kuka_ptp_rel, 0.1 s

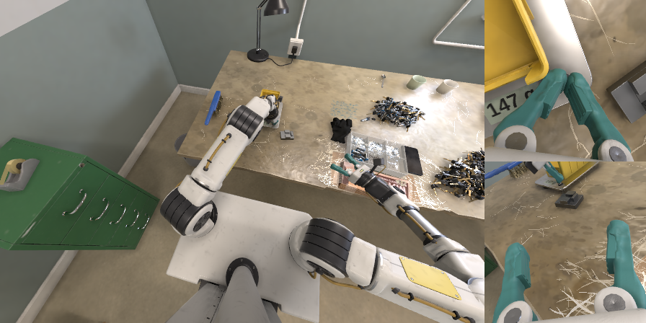R joints 107 76 62 118 20 42 55, 411 -302 131, 66 73 -19, 74 -67 -1, 72. L joints -23 65 -17 61 -141 -36 -45, 644 -5 42, 34 -25 -91, -59 -81 0, 0. Torso joints 592. Camera 6 14 716, 46 12 -88, 24 -97 0

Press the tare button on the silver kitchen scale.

L: PTP_REL {A1 0.13, A2 0.49, A3 0.07, A4 -0.38, A5 0.09, A6 0.11, A7 -0.09}
L: GRIP(0.2)
